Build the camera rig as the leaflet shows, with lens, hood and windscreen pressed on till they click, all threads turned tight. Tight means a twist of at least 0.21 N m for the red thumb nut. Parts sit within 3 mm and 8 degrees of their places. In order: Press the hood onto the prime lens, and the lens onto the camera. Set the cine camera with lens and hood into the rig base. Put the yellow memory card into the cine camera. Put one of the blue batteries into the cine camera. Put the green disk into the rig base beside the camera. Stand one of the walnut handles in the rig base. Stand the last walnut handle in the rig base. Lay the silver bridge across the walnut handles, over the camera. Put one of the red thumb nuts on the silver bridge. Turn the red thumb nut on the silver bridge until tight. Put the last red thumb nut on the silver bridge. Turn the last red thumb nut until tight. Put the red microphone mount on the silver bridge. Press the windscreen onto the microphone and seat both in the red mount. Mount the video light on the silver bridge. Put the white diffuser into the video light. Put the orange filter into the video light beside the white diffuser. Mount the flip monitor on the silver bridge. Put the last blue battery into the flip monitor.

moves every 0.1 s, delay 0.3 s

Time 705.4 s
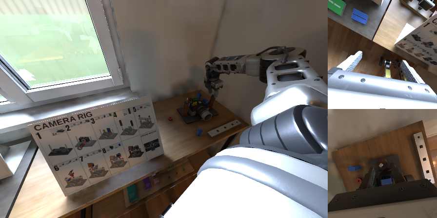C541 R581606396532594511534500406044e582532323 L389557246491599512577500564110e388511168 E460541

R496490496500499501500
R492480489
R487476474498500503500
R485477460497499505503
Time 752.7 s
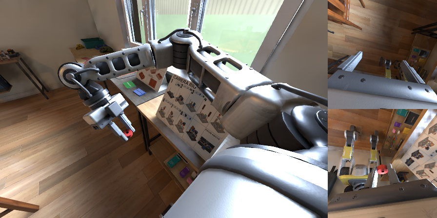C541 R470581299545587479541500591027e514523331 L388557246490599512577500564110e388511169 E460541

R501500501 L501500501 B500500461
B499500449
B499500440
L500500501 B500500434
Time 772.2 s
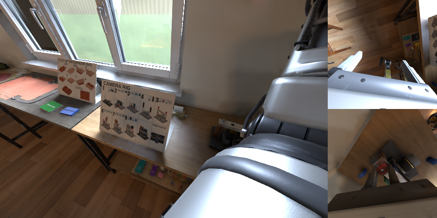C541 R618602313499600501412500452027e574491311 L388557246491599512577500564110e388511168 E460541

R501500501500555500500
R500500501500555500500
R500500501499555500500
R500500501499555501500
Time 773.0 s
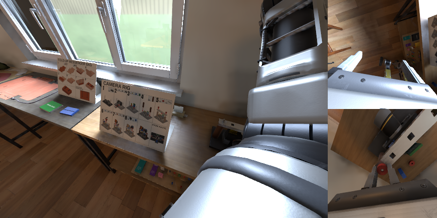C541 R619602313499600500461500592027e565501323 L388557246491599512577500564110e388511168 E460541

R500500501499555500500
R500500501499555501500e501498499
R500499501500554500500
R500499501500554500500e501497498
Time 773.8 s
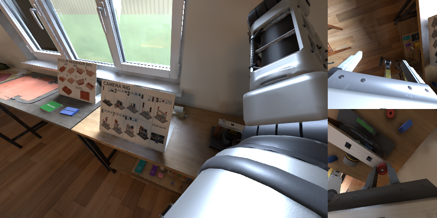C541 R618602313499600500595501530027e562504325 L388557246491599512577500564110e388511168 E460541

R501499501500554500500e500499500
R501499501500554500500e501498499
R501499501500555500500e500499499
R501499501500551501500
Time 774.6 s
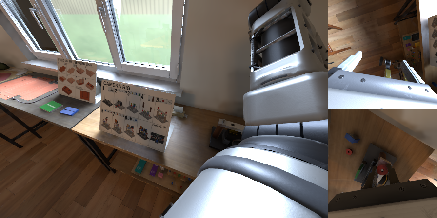C541 R618602313499600501523501403027e562505326 L388557246491599512577500564110e388511168 E460541

hold
R501499501500476499510
R501499501501453499500
R500499501501445500500
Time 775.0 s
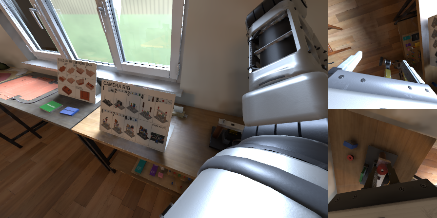C541 R618602313499600500513501401027e562506326 L388557246491599512577500564110e388511168 E460541

R500500499500445500500
R500500499500445500500
R500500500500446500500
R500500500501446500500
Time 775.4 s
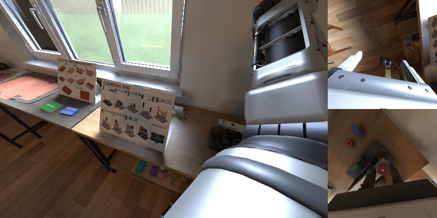C541 R619602314499600501563501423037e563502324 L388557246491599512577500564110e388511168 E460541

R500500500501445500500e511486486
R500500499500445499500
R500500500501446499500
R499500500501446500500
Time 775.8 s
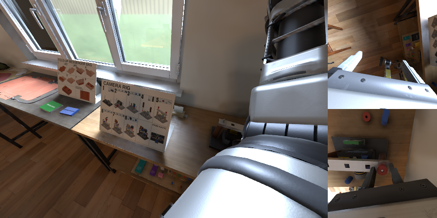C541 R619602314499600500599501484037e567498320 L388557246491599512577500564110e388511168 E460541

R500500500500445500500e513490483
R500500500500445500500
R500500500500446500500e508494489
R500500500501446499500e503498496
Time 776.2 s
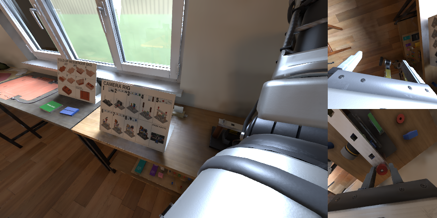C541 R619602314499600501578500562037e572493313 L388557246491599512577500564110e388511168 E460541

R500500500501446500500e500500500
R500500500500446500500e500501501
R501500500500445499500e500500500
R500500500501445499500e500500500
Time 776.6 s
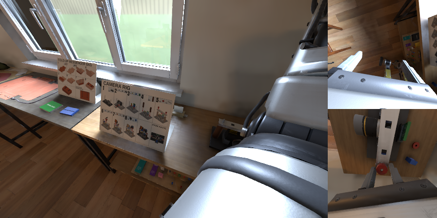C541 R619602314499600501496499600037e575490308 L388557246491599512577500564110e388511168 E460541

R499500500501445500500e500500500
R500500500500445500500e500500500
R500500500500446500500e500501500
R500500500500446500500e499500501
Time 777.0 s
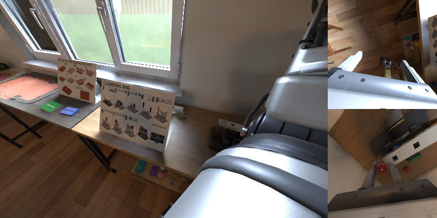C541 R619602314499600501430499571037e575490308 L388557246491599512577500564110e388511168 E460541

R500500500501445499500e500500501
R500500500501445499500e500500500
R500500500500449500500e499501501
R500500500500468500500
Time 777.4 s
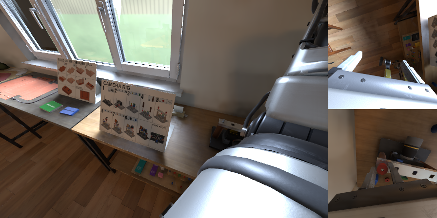C541 R619602314499600500401499486037e575490308 L388557246491599512577500564110e388511168 E460541

R500501500500493500488
R500501500500522500500
R501500501500544500500
R501500501499553500500
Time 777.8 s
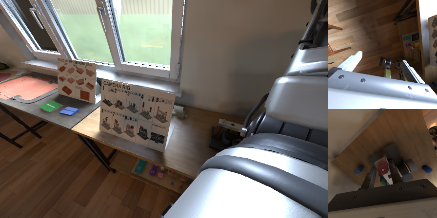C541 R619602314499600500430500428037e575490308 L388557246491599512577500564110e388511168 E460541

R501500500499555500500
R501500500500555500500
R501500500500555500500
R500500500499555500500
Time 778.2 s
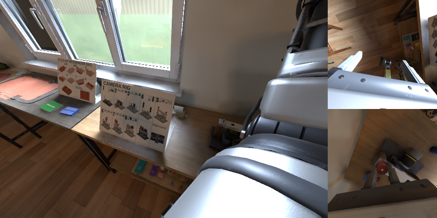C541 R618602314499600500404499471029e572492313 L388557246491599512577500564110e388511168 E460541

R500500500499555500500
R500500500500554501500
R500500501500554501500
R500500501499555500500
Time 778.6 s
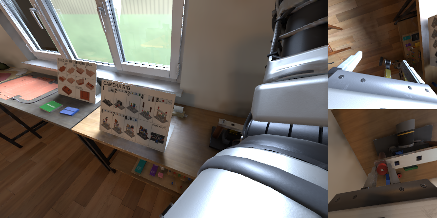C541 R619602314499600501410499543029e567497319 L388557246491599512577500564110e388511168 E460541

R500500501499555500500e491513510
R500500501500554500500e495508506
R500500501500554500500e498502502
R500500501500555501500e501499499
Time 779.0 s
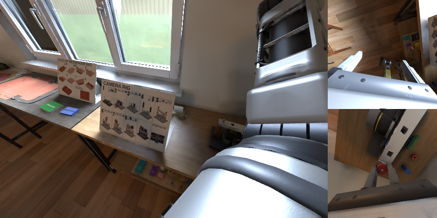C541 R619602314499600500481499598029e564502324 L388557246491599512577500564110e388511169 E460541

R500500501500555501500e501499499
R500500501499555500500e500498499
R500500501499555500500
R500500502500554500500e499502501
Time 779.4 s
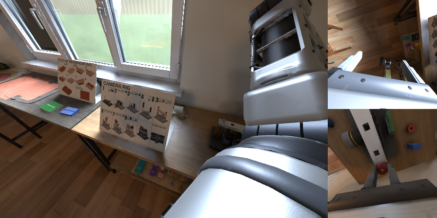C541 R619602313499600501560500580029e562504325 L388557246491599512577500564110e388511169 E460541

R500500502500554500500e501498499
R501500502500555500500e501498499
R501499502500555500500e501498499
R501499502500555500500e500500500
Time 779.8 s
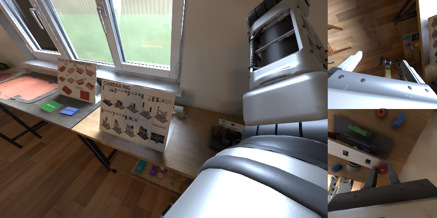C541 R619602313499600500600501509028e562505326 L388557246491599512577500564110e388511169 E460541

R501499502500554500500e500498499
R501499501500554500500
R501499501500551500500
R501499501500532500500
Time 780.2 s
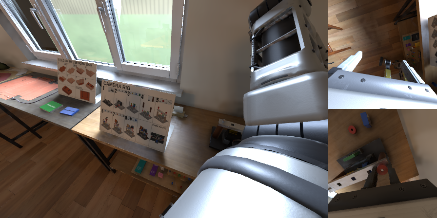C541 R618603313499600500574501432028e562505326 L388557246491599512577500564110e388511168 E460541

hold
hold
hold
R501499501500477499509
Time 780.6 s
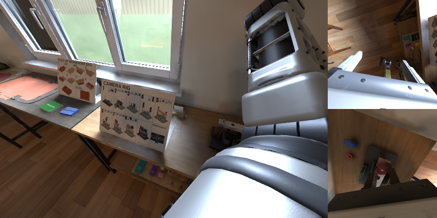C541 R618602313499600500517501401028e561506327 L388557246491599512577500564110e388511168 E460541

R501499501500454499500
R500500500501445500500
R500500500501445500500
R500500500500445500500
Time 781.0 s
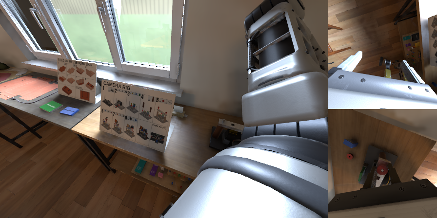C541 R619602314499600500526501403037e561506326 L388557246491599512577500564110e388511168 E460541

R500500500500445499500
R500500499501446499500
R500500499501446500500e511487487
R500500500500445500500
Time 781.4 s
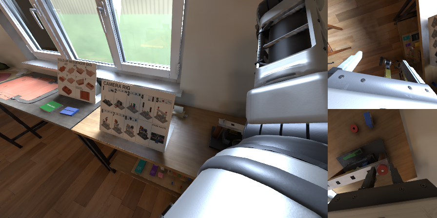C541 R619602314499600500589501455037e564501323 L388557246491599512577500564110e388511168 E460541

R500500500500445500500
R500500500500446500500
R500500500501446500500e513488483
R500500500501446500500
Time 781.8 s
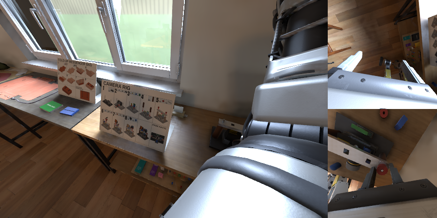C541 R619602314499600501594501535037e569496318 L388557246491599512577500564110e388511169 E460541

R500500500500446500500
R500500500500446499500e506495491
R500500500501446499500e502498496
R500500500501445500500e500500500
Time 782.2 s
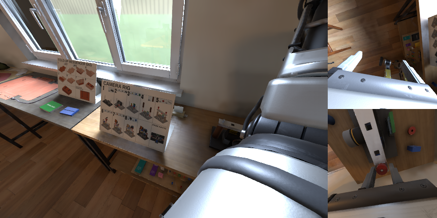C541 R619602314499600501537500593037e574491311 L388557246491599512577500564110e388511169 E460541

R500500500500445500500e500501501
R500500500500446500500e500500500
R500500500500446500500e500500500
R500500500501445500500e499500500
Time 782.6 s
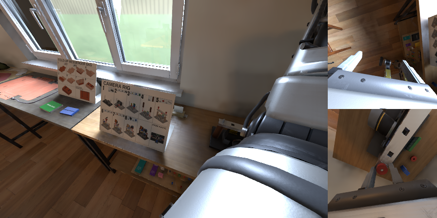C541 R619602314499600501466499594037e576490309 L388557246491599512577500564110e388511168 E460541

R500500500501445500500e499500501
R500500500500446499500e499500501
R500500500500446499500e500499500
R500500500501445500500e500500500
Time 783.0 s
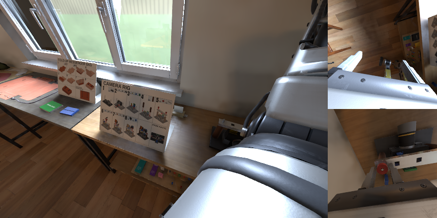C541 R619602314499600501404499528037e576490309 L388557246491599512577500564110e388511168 E460541

R500500500501449500500e500500499
R500501500500469500500
R500501500500493500488
R500500500500521500500
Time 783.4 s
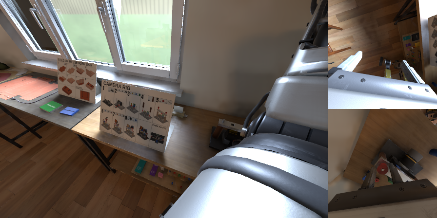C541 R619602314499600500410499457037e576490309 L388557246491599512577500564110e388511168 E460541

R500500499499544500500
R501500501499554500500
R501500501499555500500
R501500500500555500500
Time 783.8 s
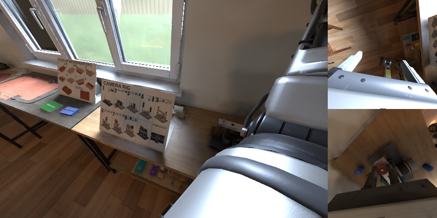C541 R618602314499600501422499437029e575490309 L388557246491599512577500564110e388511169 E460541

R501500500500555500500
R500500500499555500500
R500500500499555500500
R500500500499555500500
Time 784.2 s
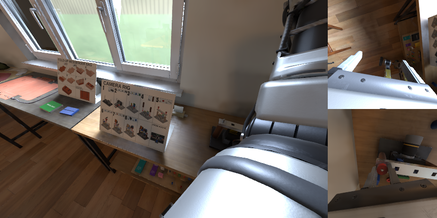C541 R618602314499600500400499503029e570495316 L388557246491599512577500564110e388511169 E460541

R500500501500555500500
R500500501500554500500
R500500501500554501500
R500500501499555501500
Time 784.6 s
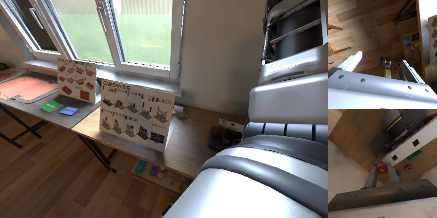C541 R619602313499600500444499583029e565500322 L388557246491599512577500564110e388511168 E460541

R500500501499555500500e497504503
R500499501500555500500
R500499501500554500500e501498499
R500499501500554500500e501497499
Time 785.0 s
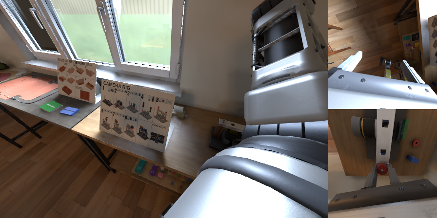C541 R619602313499600501513499599029e563504325 L388557246491599512577500564110e388511169 E460541

R500499502500555500500e501497498
R500499502500555500500
R500499502500554501500e500500500
R501499502500554501500
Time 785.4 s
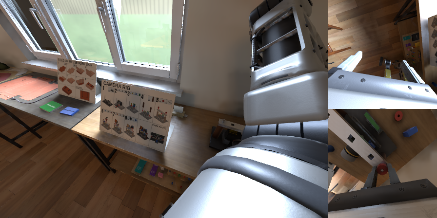C541 R619603313499600500582500557029e562505326 L388557246491599512577500564110e388511168 E460541

R501499502500555500500e502497498
R501499502500555500500
R501499502500555500500e501497498
R501499501499554500500
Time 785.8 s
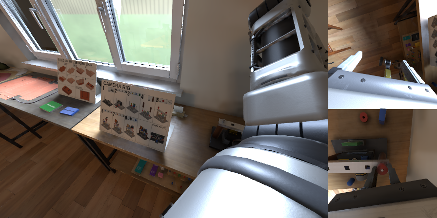C541 R618603313499600500595501467029e562505326 L388557246491599512577500564110e388511169 E460541

R501499501500550500500
R501499501500532500500
hold
hold
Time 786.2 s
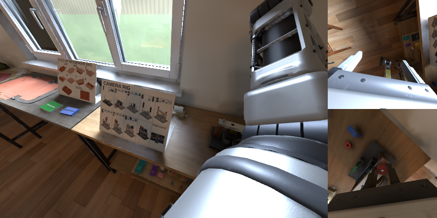C541 R618603313499600500539501408029e562505326 L388557246491599512577500564110e388511169 E460541

hold
R501499501500477499510
R501499501500455499508
R501499500501447499500
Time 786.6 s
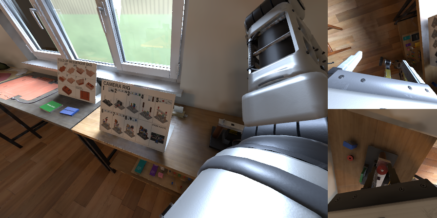C541 R618603313498600501512501401029e562506327 L388557246491599512577500564110e388511168 E460541

R500500500501447500500
R499500500500448500500e509488490
R500500500500448499500
R500500500501447499500
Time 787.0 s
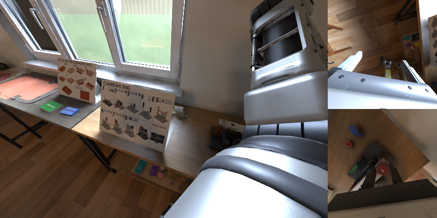C541 R619602314499600501561501421037e563503325 L388557246491599512577500564110e388511168 E460541

R500500499500447500500
R500500500500447500500
R501500500501448500500
R501500500501448500500e512489485
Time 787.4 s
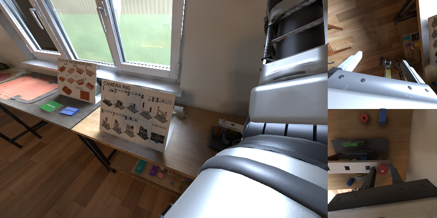C541 R619603314499600501598501478037e567498320 L388557246491599512577500564110e388511168 E460541

R500500500500447500500
R500500500500447499500
R500500500501448499500
R499500500501448500500
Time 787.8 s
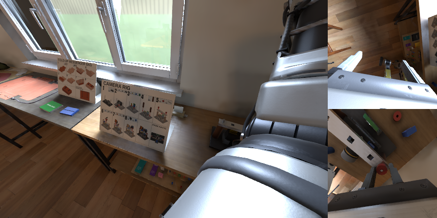C541 R619603314499600501577500563037e571494315 L388557246491599512577500564110e388511168 E460541

R500500500500448500500e504497495
R500500500500448500500e499501502
R500500500500448500500e498501502
R500500500500447499500e499500501
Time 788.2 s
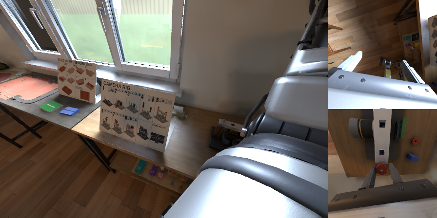C541 R619603314499600501508499600037e576490308 L388557246491599512577500564110e388511168 E460541

R500500500501447499500e499500501
R500500500501448500500e500501500
R500500500500448500500e501500499
R500500500500447500500e501499499
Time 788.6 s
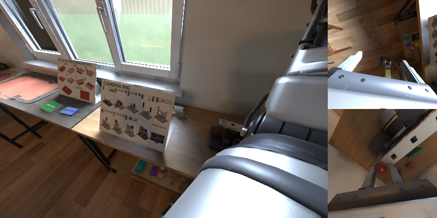C541 R619602314499600500442499582037e576490309 L388557246491599512577500564110e388511168 E460541

R500500500500447500500e500500500
R500500500501447500500e499500500
R500500500501451499500e499500500
R500501499500470499500
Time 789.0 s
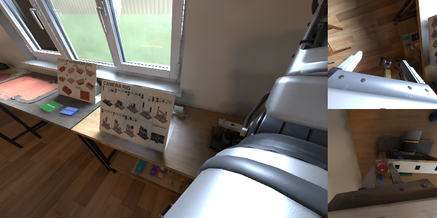C541 R619603314499600501400499505037e576490308 L388557246491599512577500564110e388511168 E460541

R500501500500493500485e497502505
R500500500500521500500
R500500501500544500500
R500500501500553501500
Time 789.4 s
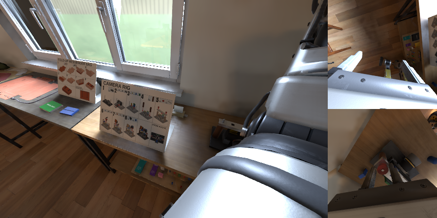C541 R619602314499600500418500443037e576490308 L388557246491599512577500564110e388511168 E460541

R500500501499554501500
R501500501499555501500
R501500501500554500500
R501500501500554500500
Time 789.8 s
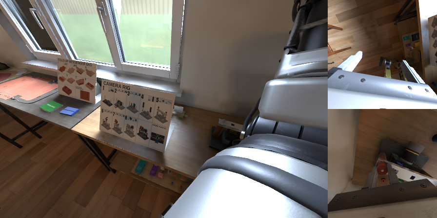C541 R618603313499600501400499492027e572493314 L388557246491599512577500564110e388511169 E460541

R501500501499554500500
R501500501499554500500
R501500501500554500500
R501500501500554500500
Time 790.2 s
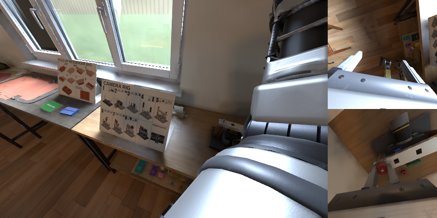C541 R618603313499600501427499568027e567498320 L388557246491599512577500564110e388511168 E460541

R501500501499554500500
R501500501499554501500e497505504
R501500501500554500500
R501500501500554500500e499500500
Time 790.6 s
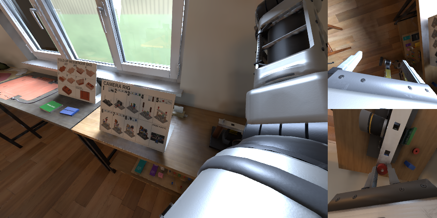C541 R619603313499600501490499599027e564503324 L388557246491599512577500564110e388511168 E460541

R501500501499554500500e500499499
R501500501499554500500e501498499
R501500501499554501500
R501500501500554501500e499502501
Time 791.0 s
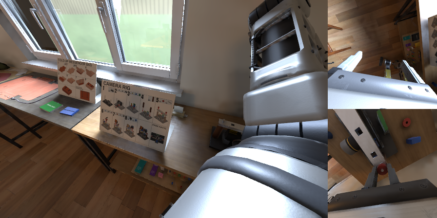C541 R619603313499600501574500568027e563505325 L388557246491599512577500564110e388511168 E460541

R501500501500554500500e501498498
R501499501499554500500e500498499
R501499501499554501500e501498499
R501499501500555500500
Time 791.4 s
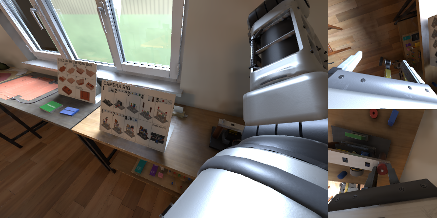C541 R619603313499600501600501492027e562505326 L389557246491599512577500564110e388511168 E460541

R501499501500552500500e500499500
R500499500500533500500
R499500500
hold
